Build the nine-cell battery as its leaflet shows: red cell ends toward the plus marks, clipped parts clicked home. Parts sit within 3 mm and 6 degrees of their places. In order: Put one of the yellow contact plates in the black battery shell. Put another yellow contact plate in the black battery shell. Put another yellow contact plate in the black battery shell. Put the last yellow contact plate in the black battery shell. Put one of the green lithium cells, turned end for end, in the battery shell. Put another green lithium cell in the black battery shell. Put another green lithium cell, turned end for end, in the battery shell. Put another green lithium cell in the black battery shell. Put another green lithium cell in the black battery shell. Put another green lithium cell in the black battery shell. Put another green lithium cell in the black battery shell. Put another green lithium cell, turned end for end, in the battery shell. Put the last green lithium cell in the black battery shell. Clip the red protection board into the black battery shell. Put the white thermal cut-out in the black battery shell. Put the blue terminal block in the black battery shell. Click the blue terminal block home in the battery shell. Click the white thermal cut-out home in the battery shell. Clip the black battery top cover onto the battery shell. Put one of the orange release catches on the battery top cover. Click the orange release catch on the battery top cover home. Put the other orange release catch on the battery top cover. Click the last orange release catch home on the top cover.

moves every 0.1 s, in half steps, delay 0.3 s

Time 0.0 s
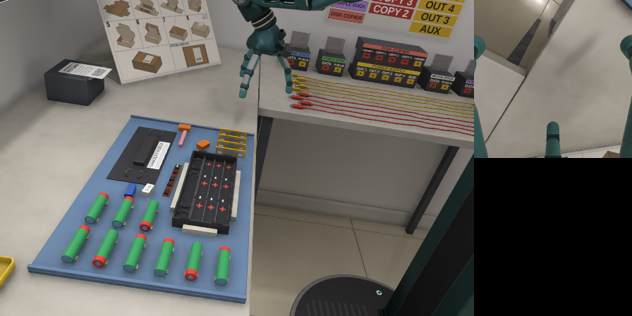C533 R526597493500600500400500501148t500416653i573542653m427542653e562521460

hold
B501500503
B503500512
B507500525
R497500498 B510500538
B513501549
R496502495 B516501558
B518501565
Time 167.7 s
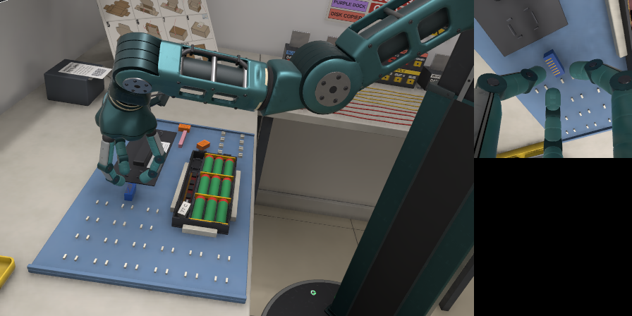C533 R463608391500600500551500414027t500482653i525515652m484509652e537550387

R578486462
R562488469
R547492476
R526496487
hold
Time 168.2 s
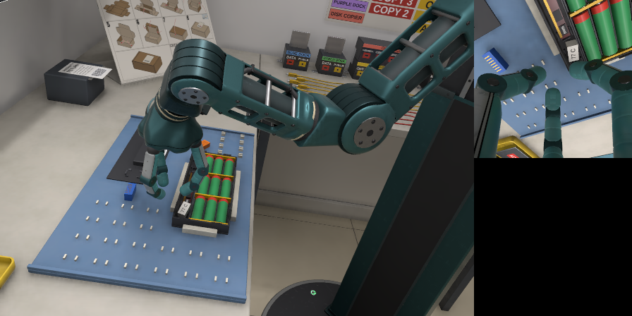C533 R484604380499600500551501414027t500482653i525515652m484509652e553563384

hold
hold
hold
R476500493493510524500t500494499i495497500m495503500
R453502489483520548500t500489499i500500501m491505500
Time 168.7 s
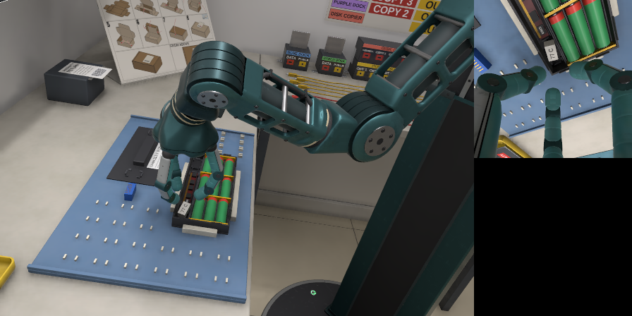C533 R489603377500600500551500414027t500482653i525515652m484509652e557566383

R448502490476534556500t500484500i505503500m486508500
R450502491470546550500t500486500i509505500m487507500
R457502491462556540500
R465504493455562529500t500496500
R473504495449566516500
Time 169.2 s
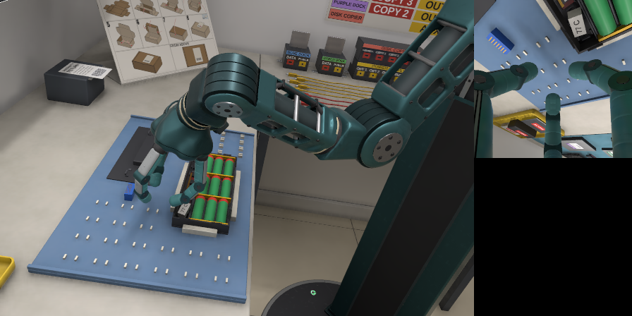C533 R479603375467594491532503405044t500469652i526515653m475515652e562569385

R480502498445566507500
R486500501444564500500
R490502501441564493500
R495502501440562488500
R499500502443560482500
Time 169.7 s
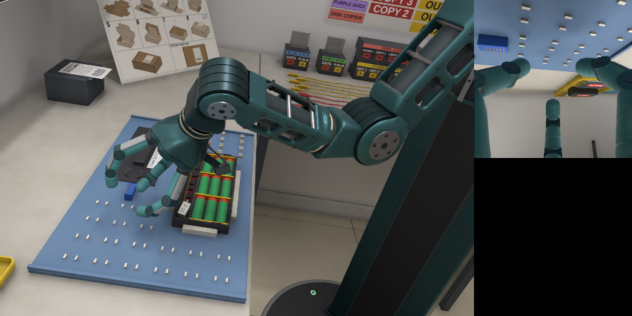C533 R470603374440578482476461411057t500463652i532518652m468518652e562569387

R501500503443560478500
R502500504443560475500
R505500503444560474500
R509502505446560470500
R511502504448560467500
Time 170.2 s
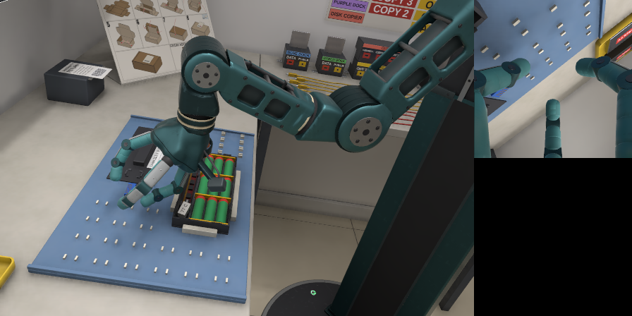C533 R469604374438575476431433471057t500463652i532518652m468518652e556567392

R511500504449560465500
R511500504451562464500
R514500504452562463500
R516502505455562462500
R518502506458562461500
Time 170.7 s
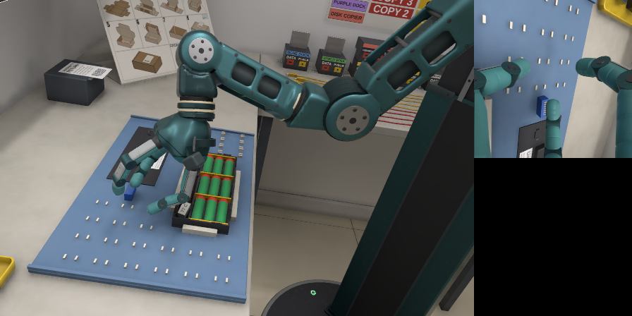C533 R472604375445579472420460546057t500463652i532518652m468518652e554566399

R518502506462564459500
R518500506463566457500
R520502505465566456500
R522502506468566456500
R522502506473568456500
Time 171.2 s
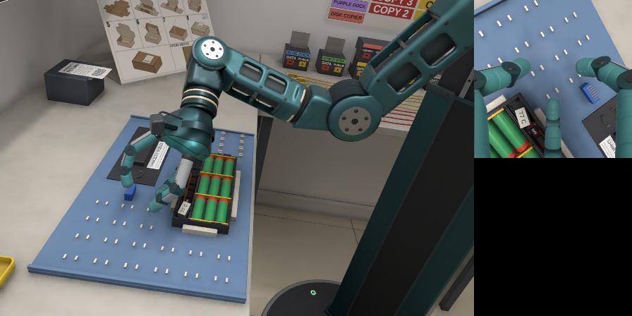C533 R476605376456584469453508588057t500463652i532518652m468518652e558568403

R522500506476568453500
R523500504479568453500
R524502507482570452500
R525502505487568451500
R525500505491562453500
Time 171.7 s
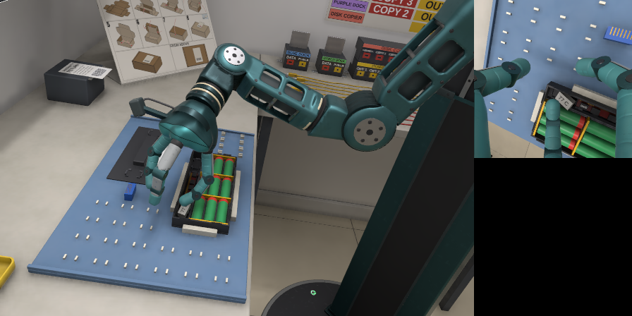C533 R483605378474591467532540586057t500463652i532518652m468518652e567572404

R523500504494552459500
R521500503497540466500
R512500503501522479500
hold
hold
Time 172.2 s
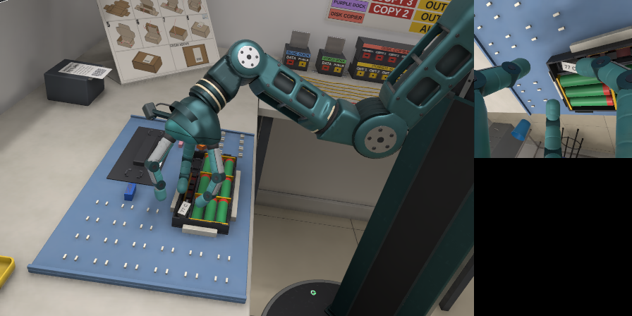C533 R490605379494594465585523547057t500463652i532518652m468518652e571574402

R501500498
R501500498500500500500
hold
R500506500
R502518501
R502524501
R503524499
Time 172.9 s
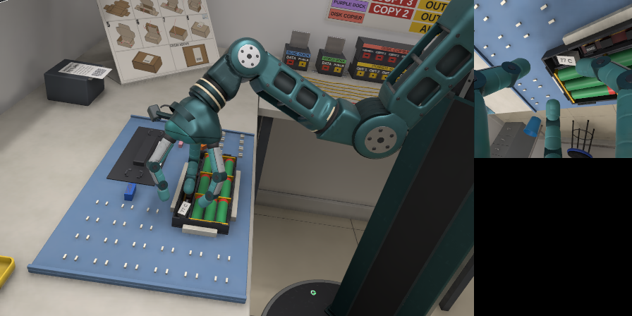C533 R491605379498594466589517542057t500463652i532518652m468518652e571574402

R503518499
R501508498
R499502497
R499500495
hold
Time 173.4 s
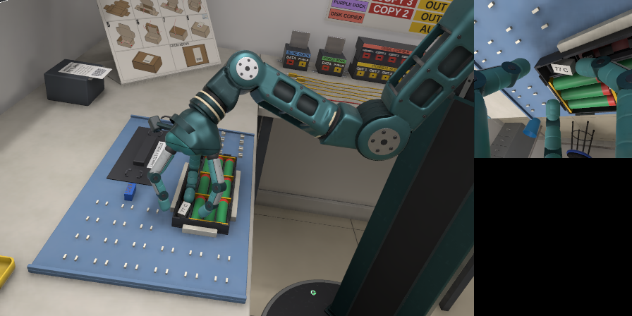C533 R492611379498594466589517542057t500463652i532518652m468518652e572575402

R498498496
R497500498
R495500497
hold
R496500500
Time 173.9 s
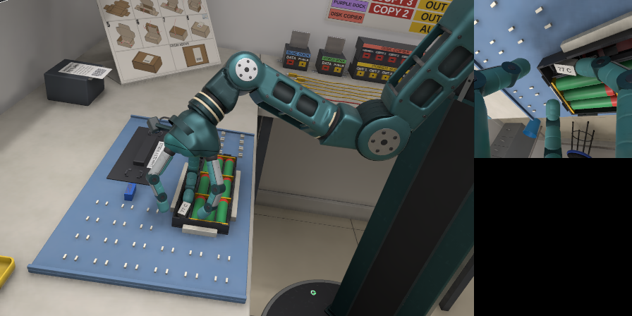C533 R491611378498594466589517542057t500463652i532518652m468518652e572575401

hold
hold
hold
R502500501500498500500
R502500504
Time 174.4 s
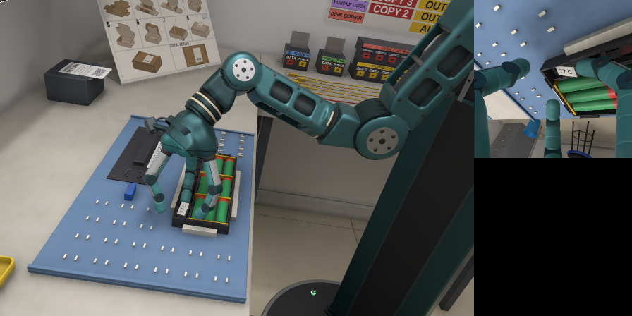C533 R490611378498594466589517542057t500463652i532518652m468518652e571574401

R503500502
R507500500
R508500498
R508500498
R505500496
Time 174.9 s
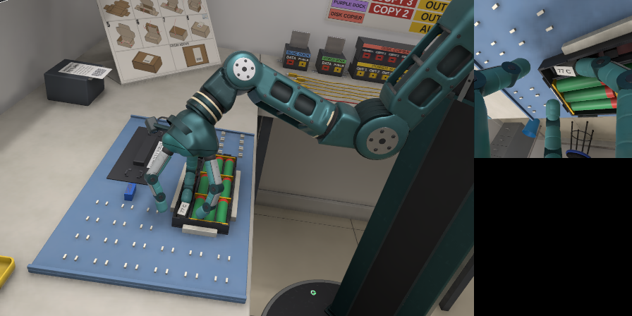C533 R491611378498594466589517542057t500463652i532518652m468518652e571575401

hold
hold
hold
R498500499
hold
R497500498
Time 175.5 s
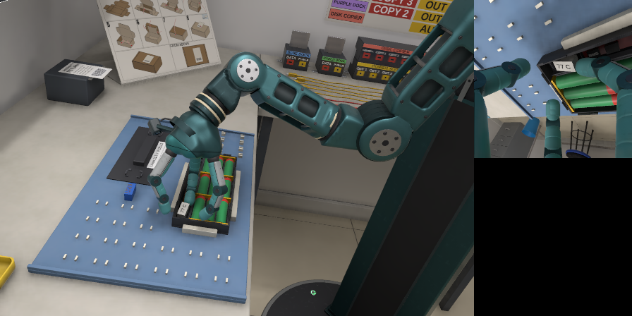C533 R492611378498594466589517543057t500463652i532518652m468518652e573575401

R497500498
R497500498
hold
R498500499
R497500498
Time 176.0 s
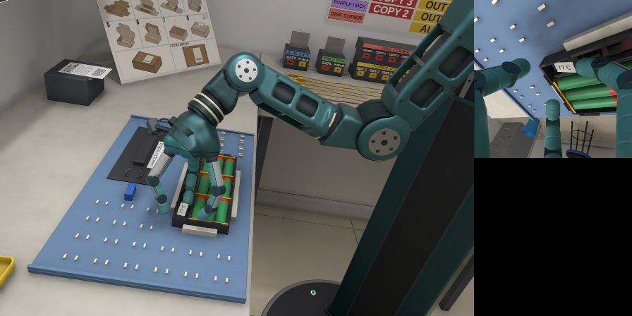C533 R491611377498594466589517543057t500463652i532518652m468518652e572575401

hold
hold
hold
R500500500500502500500
R497500501
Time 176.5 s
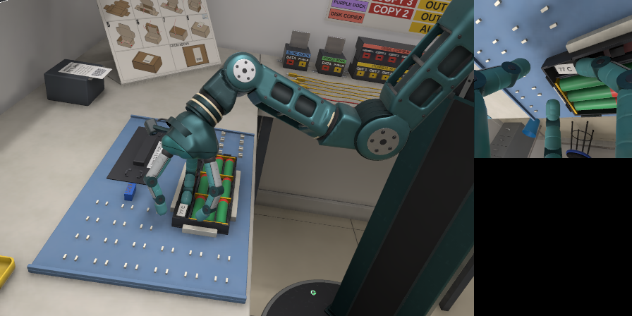C533 R491611377498594466589517543057t500463652i532518652m468518652e571575401

hold
R497500498
hold
R498500499
R498500499
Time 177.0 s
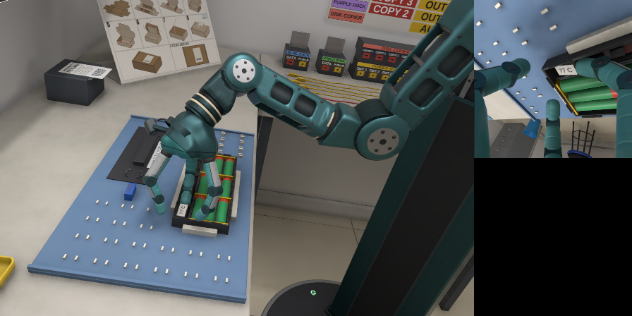C533 R490611377498594466589517542057t500463652i532518652m468518652e571575401

hold
hold
hold
R499500497
hold
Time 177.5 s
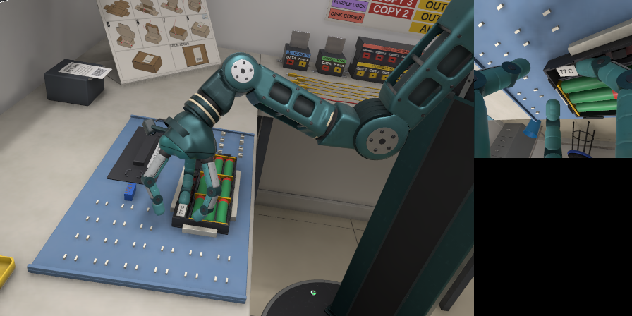C533 R490611377498594466589517542057t500463652i532519652m468518652e571574401

R499500497
hold
R499500497i499499500
hold
Ri498499500
hold
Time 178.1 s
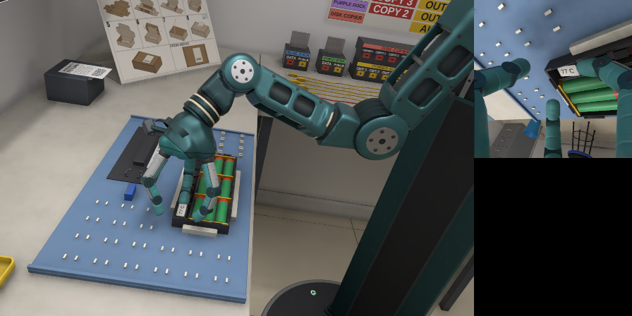C533 R489611376498594466589517542058t500463652i533519652m468518652e571574401

R499502497
hold
R501500498i497498500
R502500501
R501502503
R500498504
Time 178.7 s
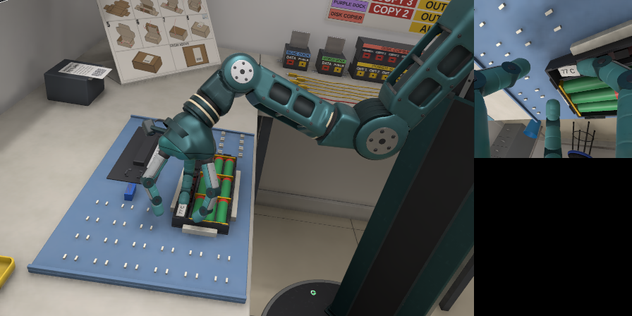C533 R489611376498594466589517542058t500463652i533519653m468518652e571574401

R500494504
R498488499
R499486495i501500500
R498488487
R500492481
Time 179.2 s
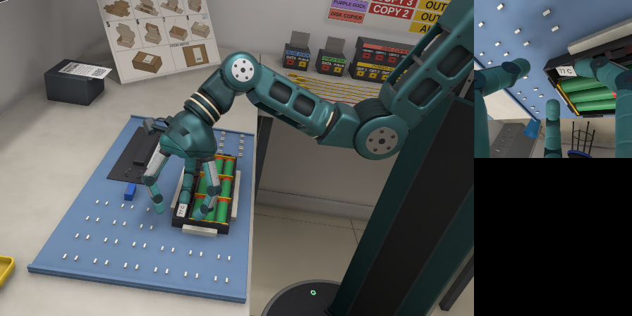C533 R490610377498594466589517542056t500463652i531518653m468518652e571574401

R499498478
R498502476
R498506476
R499508478
R501506487
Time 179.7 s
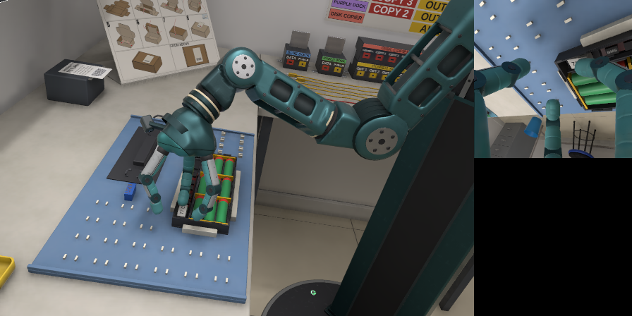C533 R489608373498594466589517542057t500463652i531518653m468518652e570574400

hold
hold
hold
R502502501
R502504504
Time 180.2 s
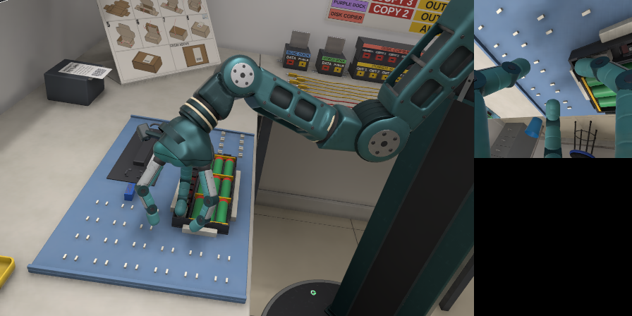C533 R489609369498594466589517542057t500463652i531518653m468518652e570574398

R501504503
R500504500
R500504500
hold
R502502501i501501500
R503502499
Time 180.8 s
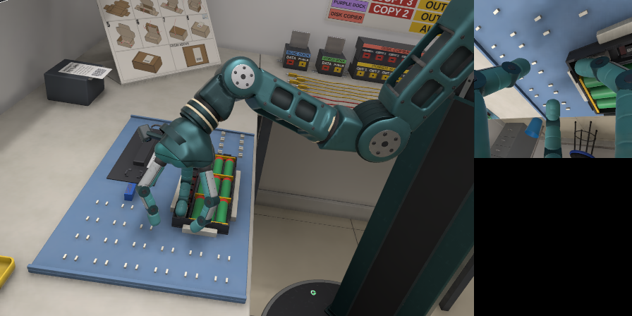C533 R489610369498594466589517542057t500463652i531518653m468518652e570574398

R503502499i502501500
R503502499
hold
Ri503502501
R500498500
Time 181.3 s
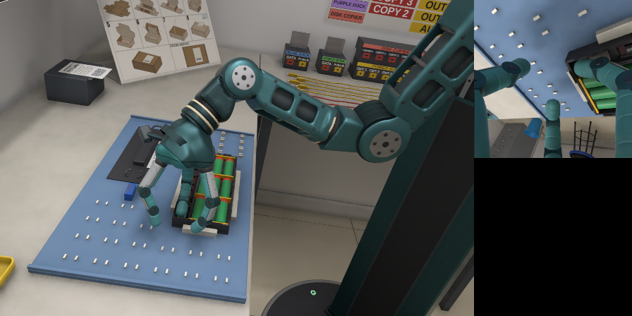C533 R489610369498594466589517542056t500463652i530518652m468518652e571574398

R502494501
R500492504i503502501
R499490509i501501500
R501488514i499500500
R501492522
